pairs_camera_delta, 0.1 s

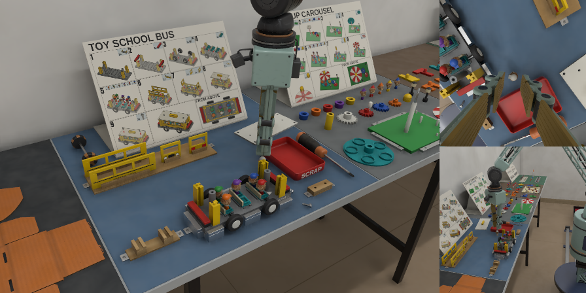R 106 -13 939, -2 85 53, 9 -52 85, 34. Base. Camera 579, 2 -84 -54

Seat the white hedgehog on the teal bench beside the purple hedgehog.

position x=+1 y=+10 z=+6 rotation rx=+0.9 ry=+0.1 rz=+0.0 | base forward=+0 left=+0 turn_left=+0.0
